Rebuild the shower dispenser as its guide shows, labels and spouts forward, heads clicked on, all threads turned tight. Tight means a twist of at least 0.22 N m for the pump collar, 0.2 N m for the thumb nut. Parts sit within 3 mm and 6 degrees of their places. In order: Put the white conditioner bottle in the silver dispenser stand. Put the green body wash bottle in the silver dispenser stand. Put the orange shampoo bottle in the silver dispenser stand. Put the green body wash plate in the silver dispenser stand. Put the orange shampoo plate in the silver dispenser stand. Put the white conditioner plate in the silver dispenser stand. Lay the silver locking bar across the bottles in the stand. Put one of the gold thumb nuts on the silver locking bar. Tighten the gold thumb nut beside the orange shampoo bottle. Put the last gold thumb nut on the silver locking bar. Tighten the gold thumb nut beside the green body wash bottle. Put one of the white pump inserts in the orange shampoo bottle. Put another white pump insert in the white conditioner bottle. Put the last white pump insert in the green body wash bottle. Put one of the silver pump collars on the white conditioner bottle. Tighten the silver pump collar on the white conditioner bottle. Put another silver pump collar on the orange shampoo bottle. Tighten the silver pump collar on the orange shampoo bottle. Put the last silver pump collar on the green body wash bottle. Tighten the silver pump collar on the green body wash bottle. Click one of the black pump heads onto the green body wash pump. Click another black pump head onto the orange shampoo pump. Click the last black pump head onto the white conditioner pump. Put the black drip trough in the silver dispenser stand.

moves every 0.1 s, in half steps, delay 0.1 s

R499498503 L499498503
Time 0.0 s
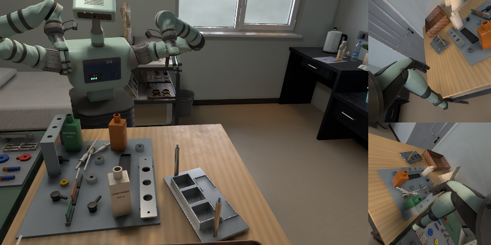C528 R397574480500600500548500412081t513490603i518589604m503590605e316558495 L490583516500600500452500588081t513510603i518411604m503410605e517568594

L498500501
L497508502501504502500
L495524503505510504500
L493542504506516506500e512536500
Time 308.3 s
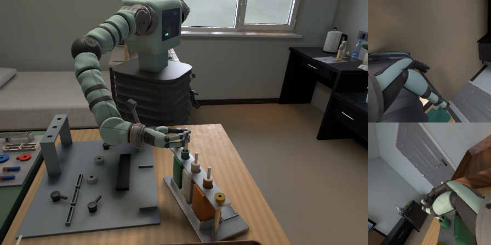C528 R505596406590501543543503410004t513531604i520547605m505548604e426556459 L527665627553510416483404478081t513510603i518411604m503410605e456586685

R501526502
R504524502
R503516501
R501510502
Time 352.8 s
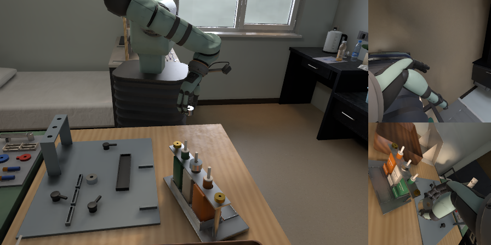C528 R509591431500600501442501418027t513518604i520557605m505558605e456514449 L512665635576510436490404474081t513510603i518411604m503410605e427586670

R520496412497462499500e494504501
R522496411497462499500e498500501
R523496412499464498500e502504499
R523496412499464498500
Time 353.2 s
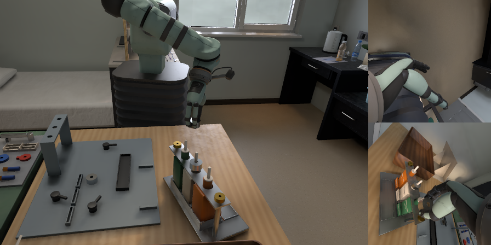C528 R513590412500600500467500406027t513518604i520557605m505558605e455515449 L512665635576510436490404474081t513510603i518411604m503410605e427586670

R523498412497462499500
R523498412497462499500
R521496414499462498500
R520498419499464498500
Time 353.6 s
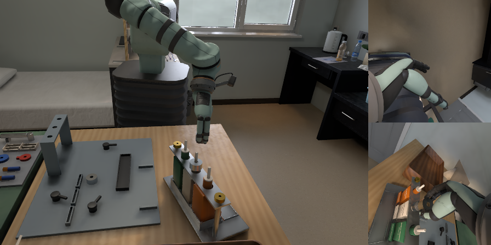C528 R518590392500600501495501400026t513518604i520557605m505558605e460515448 L512665635576510436490404474081t513510603i518411604m503410605e427586670

R518500430497470499500
R516500443497474499500
R511508465499482498500
R506518487499490498500
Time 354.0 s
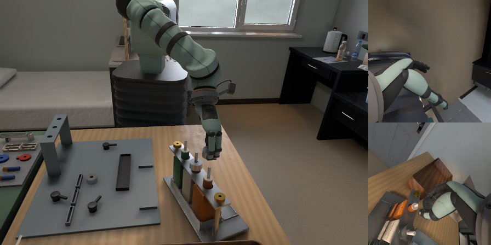C528 R521591378500600501516501401026t513518604i520557605m505558605e468516447 L512665635576510436491404474081t513510603i518411604m503410605e427586670

R502514499t501517496i499492498m500492497
R501506502t501514497i499494499m500493498
hold
hold
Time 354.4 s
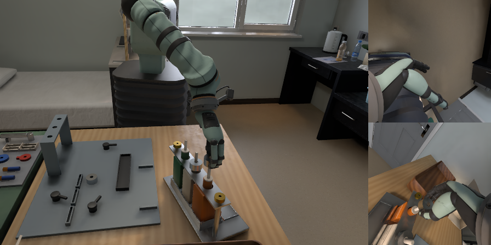C528 R521594377501600500519500402027t513518604i520557605m505558605e470517447 L512665635576510436491404474081t513510603i518411604m503410605e427586670

Ri499493498
hold
hold
hold
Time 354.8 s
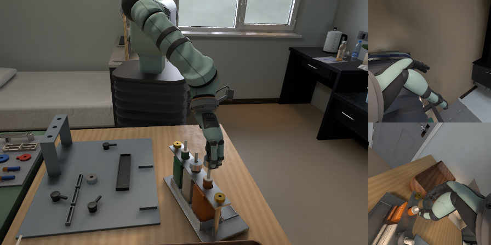C528 R521594377501600500519500402027t513518604i520557605m505558606e470517447 L512665635576510436491404474081t513510603i518411604m503410605e427586670

hold
hold
R501498502497500502500
R501500502496500505500
R501504502
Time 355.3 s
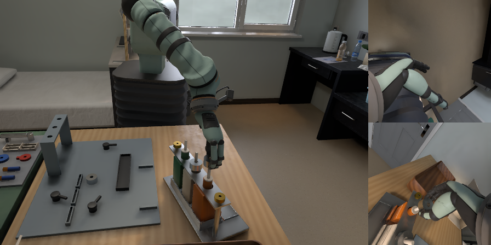C528 R521595377500600499519499402027t513518604i520557605m505558606e470517447 L512665635576510436491404474081t513510603i518411604m503410605e427586670

R501508502499500503500
R501510502
R503512501
R502520503
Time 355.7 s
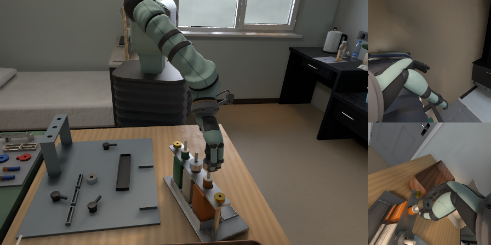C528 R521597377498600499519499402027t513518604i520557605m505558606e472518446 L512665635576510436491404474081t513510603i518411604m503410605e427586670

R500528504
R501528502
R501524502
R501516502
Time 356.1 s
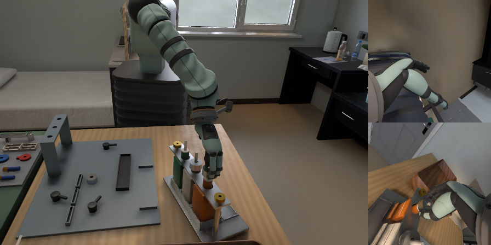C528 R521604377498600499519499402027t513518604i520557605m505558606e475520446 L512665635576510436491404474081t513510603i518411604m503410605e427586670

R502510503
R502506503
R499504503
R499504503
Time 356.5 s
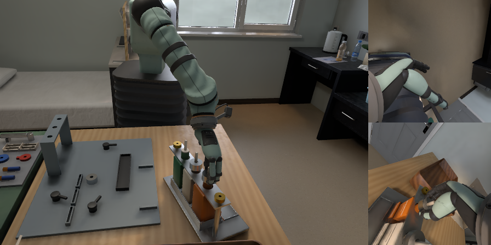C528 R521606377498600499519499402027t513518604i520557605m505558606e477521446 L512665635576510436491404474081t513510603i518411604m503410605e427586670

R501502502
hold
hold
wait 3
Rt501507499i499497499m500496499
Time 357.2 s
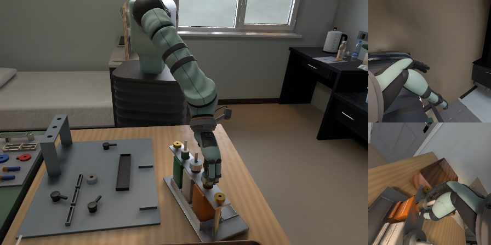C528 R521607377498600499519499402030t512516605i520558605m505559606e477521446 L512665635576510436491404474081t513510603i518411604m503410605e427586670

Rt499500500i500499500m500499500
Rt500499500i500501500m500501500
Rt500499500i500502500m500502500
Rt500498500i500503500m500503500
Rt500498500i500503500m500503500
Rt500496500i500505500m500505500
Rt500498500
Rt501500500
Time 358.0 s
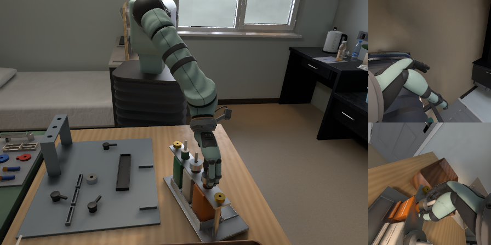C528 R521607377498600499519499402037t512513604i520562605m505563606e477521446 L512665635576510436491404474081t513510603i518411604m503410605e427586670

Rt500501500
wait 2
R501498502
R501500502501500497500
R480500498502500496500
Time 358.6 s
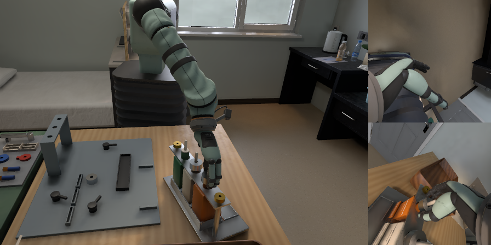C528 R521608377499600499519499402038t513514604i520564605m505565606e477521446 L512665635576510436491404474081t513510603i518411604m503410605e427586670

R445498492
R463498486
R529496479
R577496495
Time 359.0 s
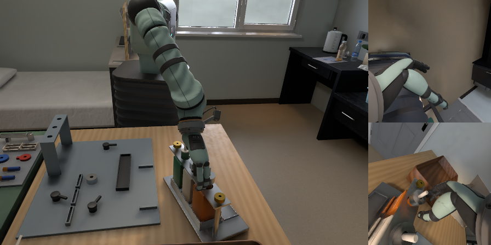C528 R517608373500600500519500402038t512514604i520564605m505565606e477522445 L512665635576509436490404474081t513510603i518411604m503410605e427586670

R587498530
R550498549t507505500
R475498544
R426496513t501502500
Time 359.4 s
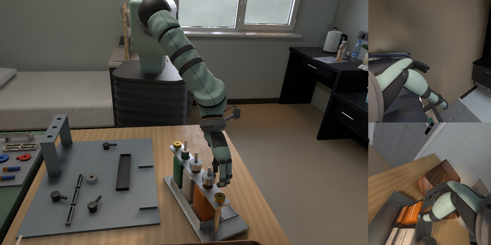C528 R524608380499600499519500402039t513514604i520564605m505565606e477520446 L513665635576510436491404474081t513510603i518411604m503410605e428586670

R413496474m500499499
R449498456m499492498
R526494462m500497499
R577496492
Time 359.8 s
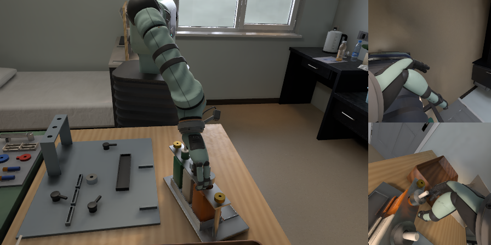C528 R516608373500600500519500402038t513514604i520565605m506564605e477522445 L512665635576509436490404474081t513510603i518411604m503410605e427586670

R590498531
R553496547t507504500
R476498541
R423496513t501501500
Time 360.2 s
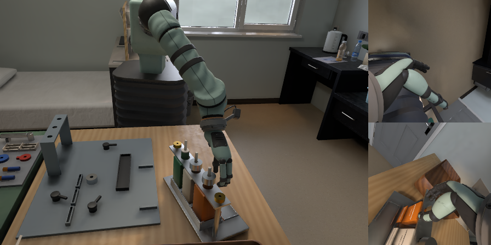C528 R525608380499600499519500402038t513514604i520565605m506565605e477520446 L513665635576510436491404474081t513510603i518411604m503410605e428586670

R411496475
R450498458m498493499
R526494462
R577494492
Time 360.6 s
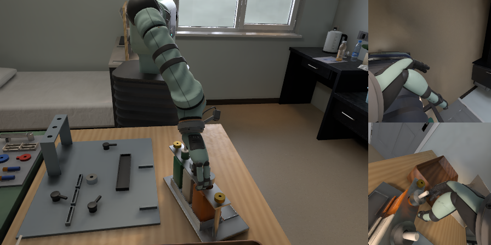C528 R516608373500600500519500402038t513514604i520565605m505564605e477522445 L512665635576509436490404474081t513510603i518411604m503410605e427586670

R590498531m500501500
R553498547t506504500m500501500
R476498541t504504500
R424496514t501501500
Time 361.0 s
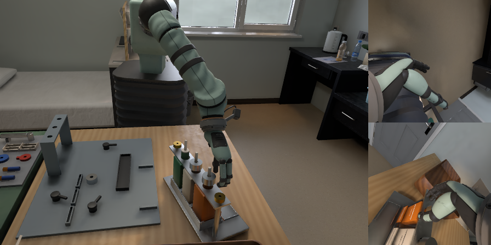C528 R525608380499600499519500402039t513514604i520565605m505565605e477520446 L513665635576510436491404474081t513510603i518411604m503410605e428586670

R411496475
R449496456m499492499
R526494462m500497500
R579496491
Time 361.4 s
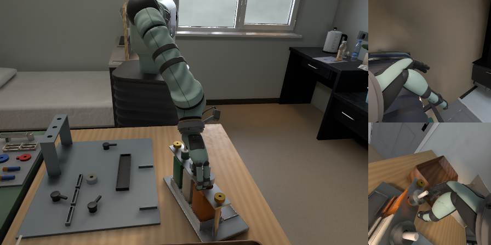C528 R516608373500600500519500402038t513514604i520565605m505564605e477522445 L512665635576509436490404474081t513510603i518411604m503410605e427586670

R590498531
R552496550t506505500
R474498542
R425496512t501502500
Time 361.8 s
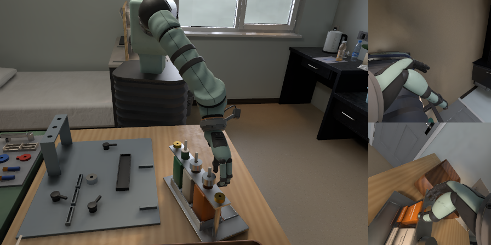C528 R524608380499600499519500402039t513514604i520565605m506565605e477520446 L513665635576510436491404474081t513510603i518411604m503410605e428586670

R413496474
R449496456m498493499
R523494462
R577496492
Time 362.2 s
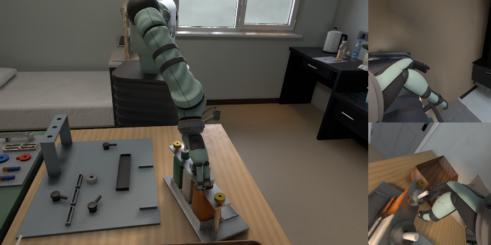C528 R516608373500600500519500402038t513514604i520565605m505565605e477522445 L512665635576509436490404474081t513510603i518411604m503410605e427586670

R590498531
R554496549
R476498541t504504500
R423498513t501501500
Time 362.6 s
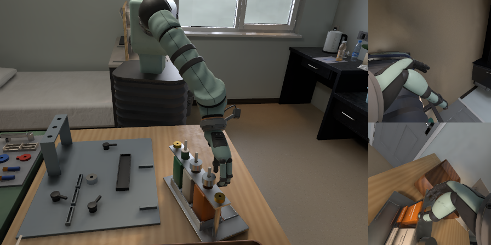C528 R525608380499600499519500402038t513514604i520565605m505565605e477520446 L513665635576510436491404474081t513510603i518411604m503410605e428586670

R411496475
R450496458m499493499
R526494462
R577496492
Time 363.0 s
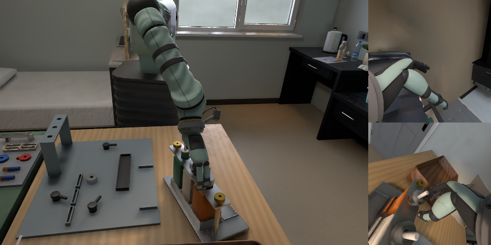C528 R516608373500600500519500402038t513514604i520565605m505564605e477522445 L512665635576509436490404474081t513510603i518411604m503410605e427586670

R590498531e533512500
R553496547e496494500
R473498540t503504500e452476502
R423496513t501501500e440476502
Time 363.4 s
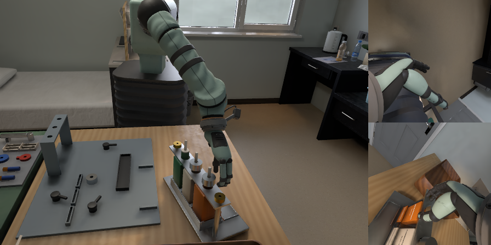C528 R525608380499600499519500402039t512514604i520565605m505565605e476521446 L513665635576510436491404474081t513510603i518411604m503410605e427586670

R413496474e466490502
R442496468500500500500
R504494488
R541496505
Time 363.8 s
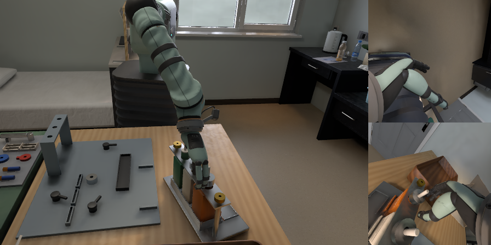C528 R514608376500600499520499402038t513514604i520565605m505564605e473520446 L512665635576509436490404474081t513510603i518411604m503410605e427586670

R541498510
R528498506
R511496503
hold
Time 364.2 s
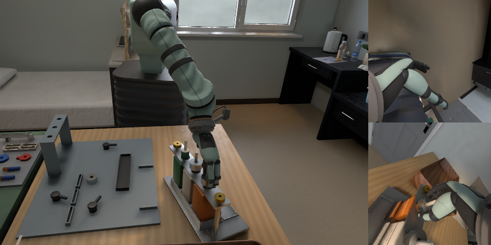C528 R521608377500600499519499402038t513514604i520565605m505564605e476521446 L513665635576510436491404474081t513510603i518411604m503410605e427586670

R499496503
hold
hold
hold
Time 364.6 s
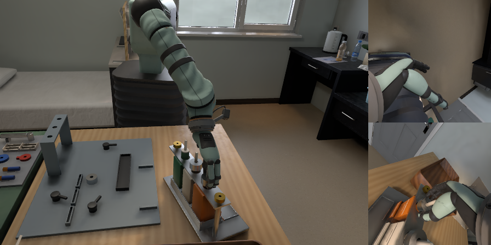C528 R520608377500600499519499402038t513514604i520565605m505564605e476521446 L512665635576510436490404474081t513510603i518411604m503410605e427586670

hold
R501500502
R498502501502500499500
hold
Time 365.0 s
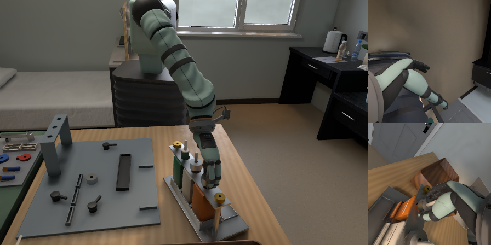C528 R520608377500600500519500402038t513514604i520565605m505564605e477521446 L512665635576510436491404474081t513510603i518411604m503410605e427586670

hold
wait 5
R502496503t500505500i500495500m500495500
Rt500510500
Rt500505500i500495500m500495500
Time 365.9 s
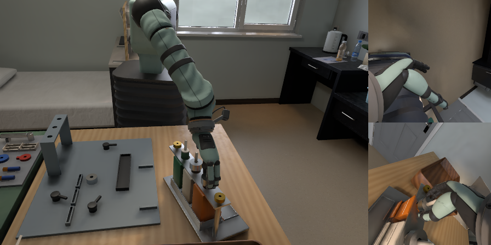C528 R520608377500600500520500402034t513516604i520562605m505562605e476521446 L512665635576510436491404474081t513510603i518411604m503410605e427586670

Rt500501500i500495500m500495500
Rt500506498i499496499m500497499
Rt502521494i498491498m500491497
Rt504534487i498486496m499487494
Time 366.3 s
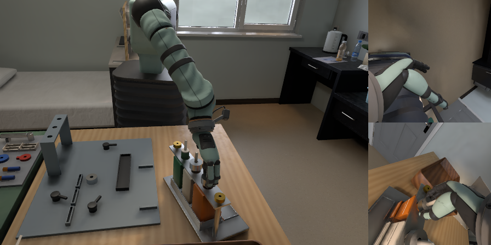C528 R520608377500600500519500402029t513518604i520559605m505559605e476521446 L512665635576510436491404474081t513510603i518411604m503410605e427586670

Rt504535485i498484495m499485493
R502498503500512500500t504534485i498482494m499483493
R501496502500534500500
R501496502499550503500
